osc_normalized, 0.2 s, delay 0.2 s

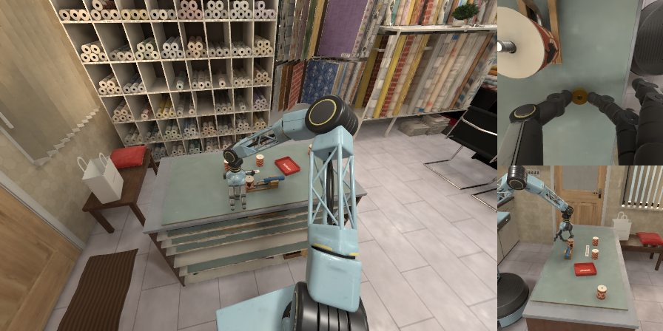R 716 55 894, -4 1 -100, -99 14 4, 24, tips 0 -25 175, 30 95 176, 0 22 177, -30 95 177. Base. Camera 23 180 1693, 74 -21 -64, -27 -96 0

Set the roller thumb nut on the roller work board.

[-0.001, -0.001, -0.019, 0.000, 0.002, 0.031, 0.87, 0.000, -0.050, 0.013, 0.000, 0.000, 0.000, 0.000, 0.066, 0.019, 0.000, 0.000, 0.000, 0.000, 0.000, 0.000]
